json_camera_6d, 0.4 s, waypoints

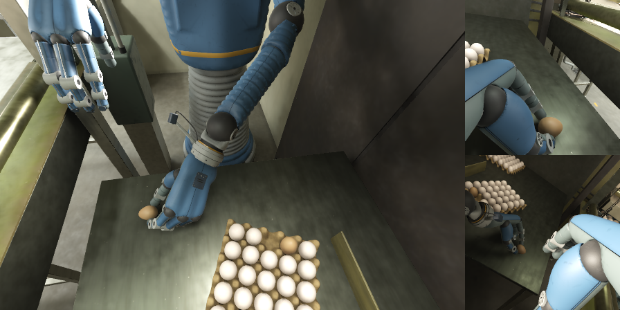R -331 -195 543, -3 60 80, 17 79 -58, 154, tips 26 -17 196, 37 167 199, 7 168 200, -22 168 194. L -225 164 616, -69 48 54, -9 -80 59, 17, tips 27 -44 198, 28 -105 200, 11 -70 120, -18 -64 107. Camera 1481, 3 -60 -80
{"right": {"position": [-0.331, -0.195, 0.543], "rotation": [0.985, -0.117, 0.125, 0.168, 0.794, -0.584], "gripper": 0.154, "thumb": [0.026, -0.017, 0.196], "index": [0.037, 0.167, 0.199], "middle": [0.007, 0.168, 0.200], "ring": [-0.022, 0.168, 0.194]}, "left": {"position": [-0.225, 0.164, 0.616], "rotation": [-0.718, -0.358, -0.597, -0.093, -0.801, 0.591], "gripper": 0.017, "thumb": [0.027, -0.044, 0.198], "index": [0.028, -0.105, 0.200], "middle": [0.011, -0.070, 0.120], "ring": [-0.018, -0.064, 0.107]}}

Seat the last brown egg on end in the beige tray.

{"right": {"position": [-0.331, -0.195, 0.543], "rotation": [0.985, -0.117, 0.126, 0.169, 0.793, -0.585], "gripper": 0.154, "thumb": [0.026, -0.017, 0.196], "index": [0.037, 0.167, 0.199], "middle": [0.007, 0.168, 0.200], "ring": [-0.022, 0.168, 0.194]}, "left": {"position": [-0.225, 0.164, 0.616], "rotation": [-0.720, -0.357, -0.595, -0.093, -0.801, 0.592], "gripper": 0.001, "thumb": [0.027, -0.051, 0.196], "index": [0.029, -0.096, 0.198], "middle": [0.011, -0.070, 0.112], "ring": [-0.018, -0.065, 0.099]}}
